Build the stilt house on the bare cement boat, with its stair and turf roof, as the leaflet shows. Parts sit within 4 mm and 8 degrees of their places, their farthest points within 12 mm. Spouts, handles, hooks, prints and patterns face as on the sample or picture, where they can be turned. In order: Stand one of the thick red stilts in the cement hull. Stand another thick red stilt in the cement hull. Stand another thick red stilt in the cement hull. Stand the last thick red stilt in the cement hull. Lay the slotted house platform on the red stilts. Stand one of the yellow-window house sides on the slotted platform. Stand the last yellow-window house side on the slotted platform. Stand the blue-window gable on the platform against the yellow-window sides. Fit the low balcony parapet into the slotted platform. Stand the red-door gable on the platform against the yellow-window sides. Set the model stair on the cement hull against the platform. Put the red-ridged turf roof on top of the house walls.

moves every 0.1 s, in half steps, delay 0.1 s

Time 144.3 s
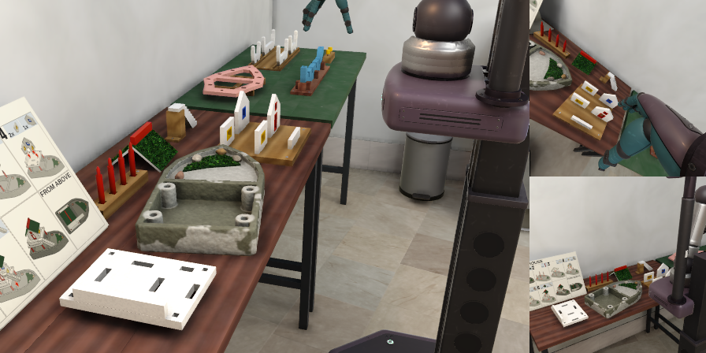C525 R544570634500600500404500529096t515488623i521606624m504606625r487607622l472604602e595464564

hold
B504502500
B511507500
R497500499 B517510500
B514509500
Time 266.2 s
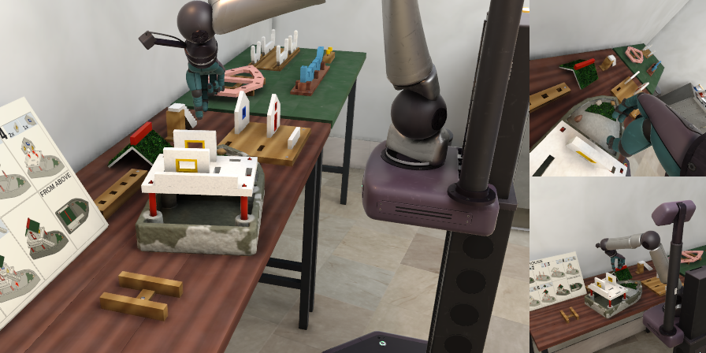C525 R468598551501600500491500600034t515522624i524571626m507571625r490540566l479539559e556517518

R528512650500452500500
R528514650501452502500
R529516652501452502500
R529518652501454502500
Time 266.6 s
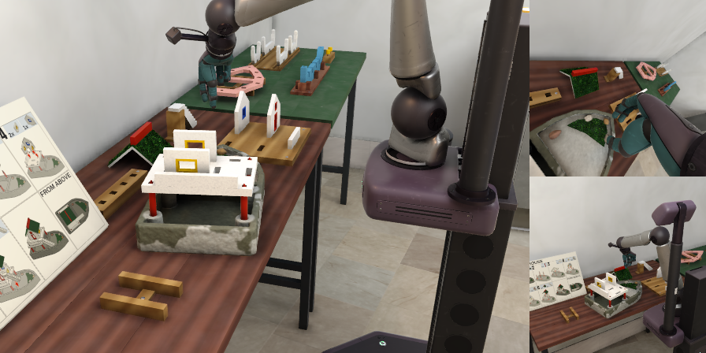C525 R471600574501600500466501594034t515522624i524571626m507571625r490540566l479539559e561513528

R529518652501454502500
R529520652501454502500
R528520650501452502500
R526520649501454502500e479506571
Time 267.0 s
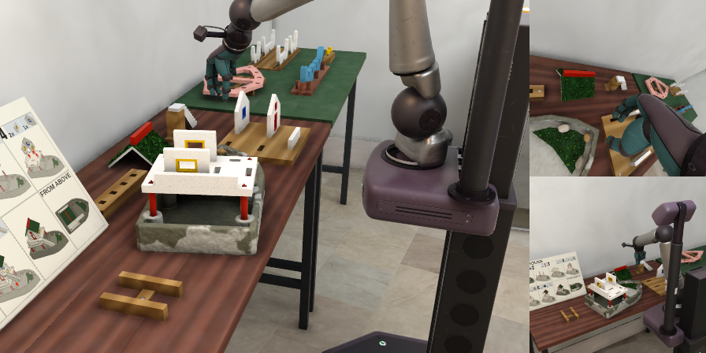C525 R475604598502600500443501582034t515522624i524571626m507571625r490540566l479539559e561512537

R526520649501454502500e473510578
R526518649501454504500e470516587
R528520650503454503500e474520601
R529522652501454504500e481526620
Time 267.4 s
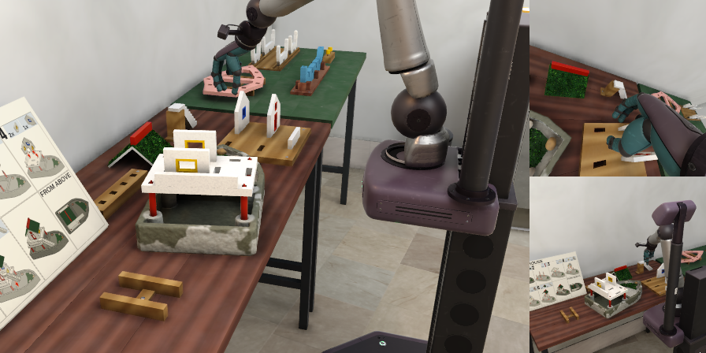C525 R479607621501600499424501565034t515522624i524571626m507571625r490540566l479539559e556515550

R530524654501452504500
R529526652501452502500
R527526647501454504500
R526526634501458502500
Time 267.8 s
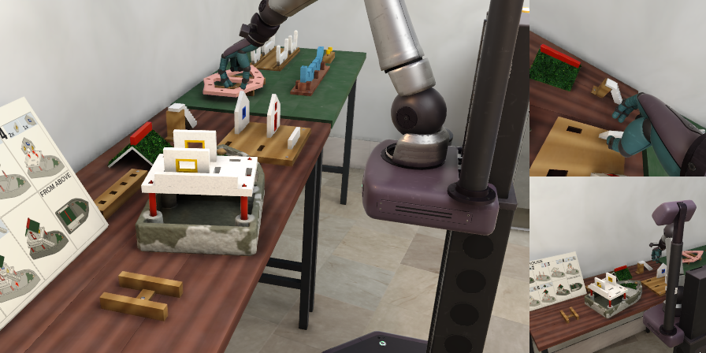C525 R482612645501600500410501544034t515522624i524571626m507571625r490540566l479539559e555521571

R521528612501464502500
R517526586501472502500
R514520555501482502500
hold
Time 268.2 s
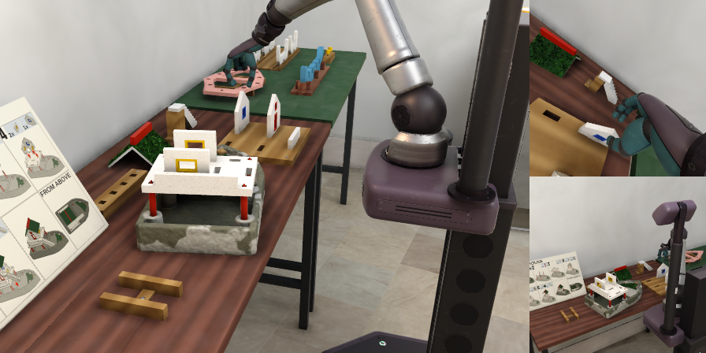C525 R485616660500600500404500528034t515522624i524571626m507571625r490540566l479539559e555529587

R504504509
hold
hold
hold
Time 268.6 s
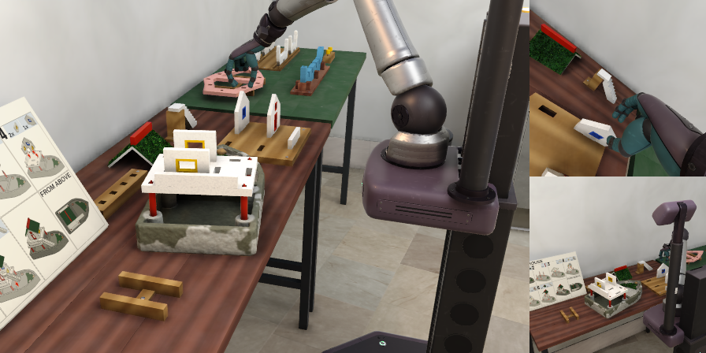C525 R485617662500600500404500527034t515522624i524571626m507571625r490540566l479539559e555530588

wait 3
R500498496
hold
R500498496
hold
hold
